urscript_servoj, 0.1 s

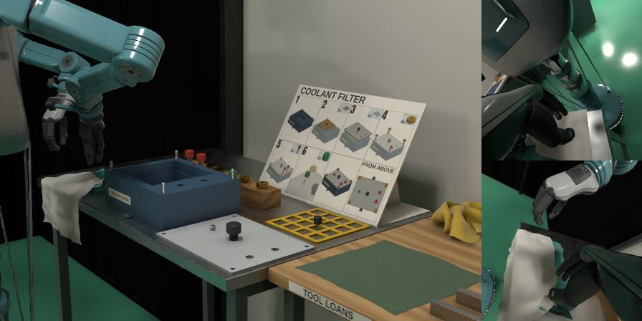R joints 69 36 -110 123 27 -56 59, 316 -60 88, -7 -8 -99, 66 74 -11, 27, tips 16 27 124, 21 69 126, 4 69 125. L joints 63 36 -89 105 92 -74 -82, 297 109 101, 9 6 -99, 83 55 11, 27, tips 15 -26 124, 21 -67 125, 4 -70 125. Torso joints 418. Base. Camera -447 -1663 511, 60 76 -24, 79 -62 0
servoj([1.2082, 0.6336, -1.9127, 2.1501, 0.4685, -0.9696, 1.0240]) # right
rq_move(183) # right
set_thumb([0.016, 0.027, 0.124]) # right
set_index([0.021, 0.069, 0.126]) # right
set_middle([0.004, 0.069, 0.125]) # right
servoj([1.0973, 0.6209, -1.5608, 1.8377, 1.6100, -1.2894, -1.4249]) # left
rq_move(182) # left
set_thumb([0.015, -0.026, 0.124]) # left
set_index([0.021, -0.067, 0.125]) # left
set_middle([0.004, -0.070, 0.125]) # left
set_torso([0.418])
set_base([0.000, 0.000, 0.0000])

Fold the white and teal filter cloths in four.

servoj([1.2405, 0.6259, -1.9422, 2.1029, 0.5179, -0.8509, 0.9100]) # right
rq_move(189) # right
set_thumb([0.016, 0.028, 0.124]) # right
set_index([0.021, 0.067, 0.125]) # right
set_middle([0.004, 0.068, 0.125]) # right
servoj([1.0656, 0.6456, -1.5338, 1.8139, 1.6135, -1.2197, -1.3556]) # left
rq_move(197) # left
set_thumb([0.015, -0.027, 0.124]) # left
set_index([0.021, -0.065, 0.125]) # left
set_middle([0.004, -0.066, 0.125]) # left
set_base([0.000, 0.000, 0.0001])
